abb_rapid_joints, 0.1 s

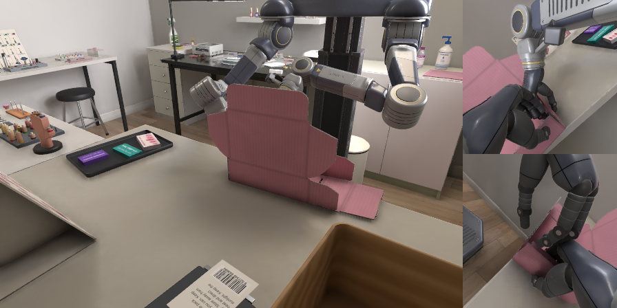R joints 35 50 -54 75 75 -93 -68, 498 -130 797, -1 0 -100, -5 100 0, 6, tips 15 37 124, 21 58 125, 4 57 124, -13 60 121, -27 60 109. L joints 5 63 -88 106 12 -86 76, 436 -110 863, 26 -10 -96, -90 33 -28, 25, tips 15 -26 124, 21 -67 125, 4 -67 125, -12 -68 122, -27 -70 109. Torso joints 492. Base. Camera 1248 236 1242, -78 -43 -45, -47 88 -2
T_ROB_R: MoveAbsJ [34.5,49.8,-53.7,74.5,75.2,-92.9,-67.7], vmax, fine, tool0;
T_ROB_R: g_MoveTo 5.6;
T_ROB_R: Set_thumb [15.4,36.8,123.6];
T_ROB_R: Set_index [20.7,57.7,124.7];
T_ROB_R: Set_middle [4.3,56.9,123.9];
T_ROB_R: Set_ring [-12.5,60.3,120.9];
T_ROB_R: Set_little [-27.3,59.8,108.7];
T_ROB_L: MoveAbsJ [4.7,62.9,-88.1,105.6,12.0,-85.8,76.4], vmax, fine, tool0;
T_ROB_L: g_MoveTo 25.5;
T_ROB_L: Set_thumb [14.7,-26.3,124.1];
T_ROB_L: Set_index [21.2,-67.0,125.3];
T_ROB_L: Set_middle [4.0,-66.7,125.3];
T_ROB_L: Set_ring [-12.4,-67.8,121.7];
T_ROB_L: Set_little [-27.4,-69.9,109.2];
Set_torso [492.4];
Set_base [0.0,0.0,0.0];

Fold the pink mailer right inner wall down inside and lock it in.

T_ROB_R: MoveAbsJ [34.5,49.8,-53.7,74.4,75.2,-92.9,-68.0], vmax, fine, tool0;
T_ROB_R: g_MoveTo 0.5;
T_ROB_R: Set_thumb [15.5,42.6,121.8];
T_ROB_R: Set_index [20.3,52.9,123.8];
T_ROB_R: Set_middle [4.4,55.2,123.1];
T_ROB_R: Set_ring [-12.5,60.2,120.9];
T_ROB_R: Set_little [-27.3,58.9,108.7];
T_ROB_L: MoveAbsJ [4.5,62.5,-88.5,104.5,12.8,-85.5,76.1], vmax, fine, tool0;
T_ROB_L: g_MoveTo 26.7;
T_ROB_L: Set_thumb [14.5,-26.3,124.3];
T_ROB_L: Set_index [21.4,-67.2,126.0];
T_ROB_L: Set_middle [4.0,-68.2,125.4];
T_ROB_L: Set_little [-27.3,-70.2,109.2];
Set_base [0.1,-0.1,0.0];
